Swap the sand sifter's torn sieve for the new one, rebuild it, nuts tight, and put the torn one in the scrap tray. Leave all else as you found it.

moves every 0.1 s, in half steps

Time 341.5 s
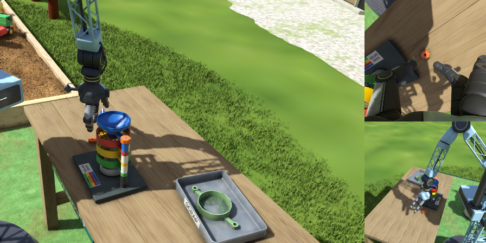C531 R434700558499600499504501600040t500467676i530623659m500531678r470625657e420522514

R501580498
R501554498
R500526500
R498508499501500498500
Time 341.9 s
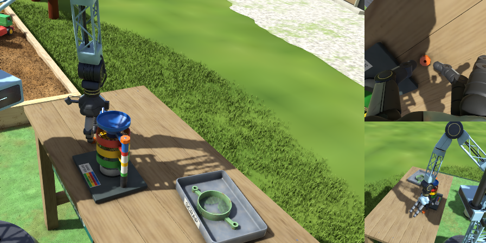C531 R434710558500600499504501600040t500467676i530623659m500531678r470625657e423531524

hold
hold
hold
hold
R500514500
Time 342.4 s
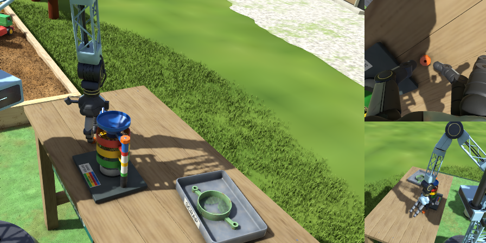C531 R434710558500600500504500600040t500467676i530623659m500531678r470625657e423531524

R501528498t500502500i500502498m500498500
R500532500t500505500m500494500
R498524499t500505500
R498512499t500505500m500494500
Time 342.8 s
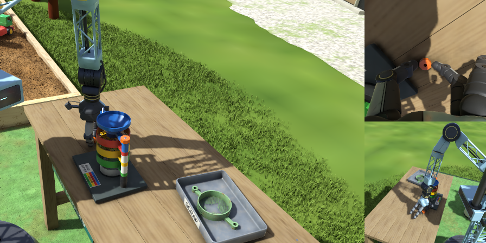C531 R434716558500600500504500600033t500470676i530622660m500527678r470625657e424535529

Rt500505500m500495500
Rt500505500m500495500
Rt500501500m500498500
Rt500508497i500501499m500488496r500498502
